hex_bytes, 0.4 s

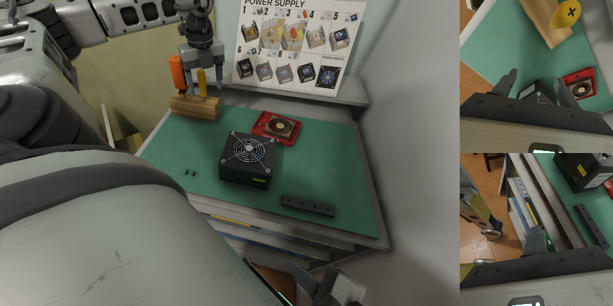R 142 477 53, -43 63 65, 45 -47 76, 0. L -73 301 502, 1 100 0, 91 0 41, 75. Base. Head 44 51. Camera 506, 0 78 63, 100 0 0

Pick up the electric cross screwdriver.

800800800800800800FFCA8F7476DE8127FC46C50A800800800800800
